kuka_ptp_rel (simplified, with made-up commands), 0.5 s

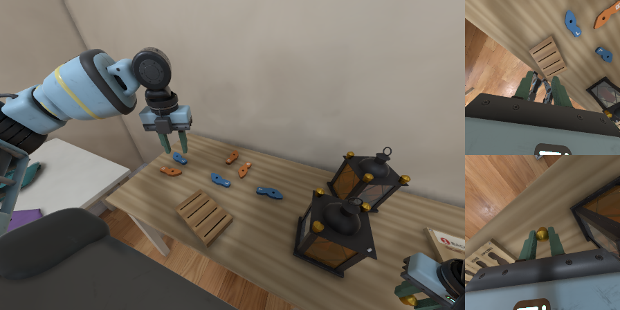R joints -34 123 33 126 88 -57 -95, 382 -314 118, 0 0 -100, 41 91 0, 24. L joints 121 62 -80 111 101 -105 -103, 439 324 311, -1 0 -100, 44 -90 0, 38. Torso joints 442. Base. Head 23 40. Camera 172 33 592, 70 30 -65, 39 -92 0

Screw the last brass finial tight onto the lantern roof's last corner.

R: PTP_REL {A1 4.27, A2 8.34, A3 12.58, A4 -3.37, A5 15.41, A6 -8.44, A7 -53.78}
R: GRIP(0.1)
L: PTP_REL {A1 -0.07, A2 0.00, A3 -0.03, A4 -0.02, A5 -0.04, A6 0.05, A7 -0.03}
